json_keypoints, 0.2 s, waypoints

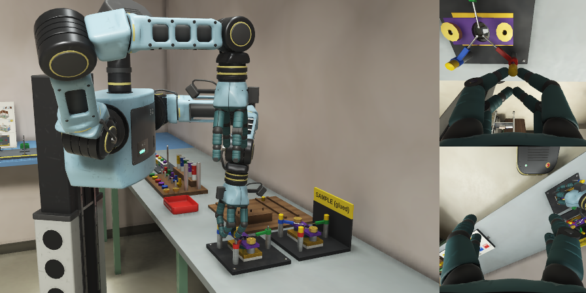R 389 -272 381, 0 0 -100, 0 100 0, 112, tips 19 -66 131, 19 66 131, -19 66 131, -19 -66 131. L 355 -35 105, -10 -5 -99, 53 -85 -1, 10, tips 18 13 131, 19 -13 131, -19 -7 129, -19 7 129. Base. Camera 509 -1156 566, -16 97 -20, 99 16 1
{"right": {"points": [389.4, -272.2, 500.9, 389.2, -337.8, 380.7, 389.1, -206.1, 381.0], "thumb": [18.6, -65.9, 131.2], "index": [18.6, 65.7, 131.2], "middle": [-18.6, 65.7, 131.2], "ring": [-18.6, -65.7, 131.2]}, "left": {"points": [367.4, -28.8, 224.1, 363.2, -47.7, 104.8, 347.6, -22.5, 105.0], "thumb": [18.3, 12.9, 130.6], "index": [18.6, -12.8, 131.1], "middle": [-18.6, -6.8, 129.4], "ring": [-18.6, 7.0, 129.5]}, "base": [0.0, 0.0, 0.000]}

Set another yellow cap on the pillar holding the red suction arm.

{"right": {"points": [389.6, -272.4, 500.8, 389.4, -337.9, 380.6, 389.3, -206.2, 380.9]}, "left": {"points": [369.1, -30.1, 216.4, 360.6, -44.1, 97.1, 350.1, -27.1, 97.5], "thumb": [18.3, 9.1, 129.3], "index": [18.6, -5.2, 128.6], "middle": [-18.6, -4.7, 128.6], "ring": [-18.6, 4.8, 128.7]}, "base": [-0.3, 0.1, 0.000]}
